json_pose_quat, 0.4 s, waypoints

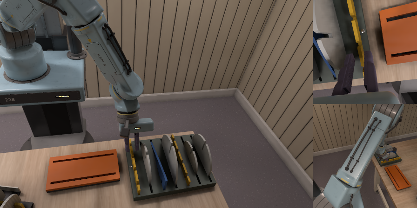R 466 353 64, 47 0 -88, 0 -100 0, 18. Camera 895 280 641, -71 24 -66, 23 97 10
{"arm": {"position": [0.466, 0.353, 0.064], "rotation": [0.001, 0.970, 0.002, 0.243], "gripper": 0.018}}

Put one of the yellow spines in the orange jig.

{"arm": {"position": [0.466, 0.353, 0.043], "rotation": [0.000, 0.970, 0.002, 0.244]}}
